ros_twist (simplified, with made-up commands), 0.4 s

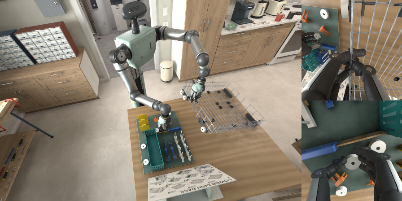R 557 -297 42, -2 -4 -100, -74 -67 5, 24, tips 0 -19 143, 23 11 143, 0 22 146, -23 22 147. L 655 -43 209, 2 -32 -95, 59 77 -24, 0, tips 0 -14 136, 23 19 134, 0 -20 152, -23 12 140. Base. Camera 914 -732 1014, -49 45 -75, 75 66 -10

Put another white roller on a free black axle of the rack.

right_twist: {linear: {x: 0.004, y: 0.000, z: 0.046}, angular: {x: -0.01, y: -0.02, z: 0.00}}
right_gripper: {position: 0.009}
right_thumb: {thumb_x: 0.000, thumb_y: -0.010, thumb_z: 0.007}
right_index: {index_x: 0.000, index_y: 0.007, index_z: 0.004}
right_middle: {middle_x: 0.000, middle_y: 0.003, middle_z: 0.002}
right_ring: {ring_x: 0.000, ring_y: 0.005, ring_z: 0.004}
left_twist: {linear: {x: 0.000, y: 0.000, z: 0.000}, angular: {x: 0.00, y: 0.00, z: 0.00}}
left_gripper: {position: 0.000}
left_thumb: {thumb_x: 0.000, thumb_y: 0.000, thumb_z: 0.000}
left_index: {index_x: 0.000, index_y: 0.000, index_z: 0.000}
left_middle: {middle_x: 0.000, middle_y: 0.000, middle_z: 0.000}
left_ring: {ring_x: 0.000, ring_y: 0.000, ring_z: 0.000}
cmd_vel: {linear: {x: 0.000, y: 0.000}, angular: {z: 0.000}}
